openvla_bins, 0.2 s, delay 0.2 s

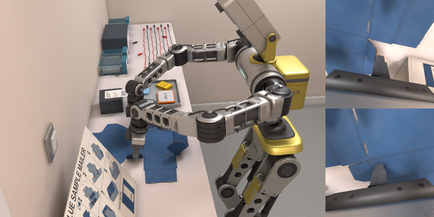R -110 94 1643, 4 85 52, 6 52 -85, 0. L -104 177 1421, -14 82 55, 4 56 -83, 0. Base. Camera 1823, -4 -85 -52

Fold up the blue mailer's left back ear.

128 128 128 128 128 128 0 133 125 151 145 135 117 0 128 128 128
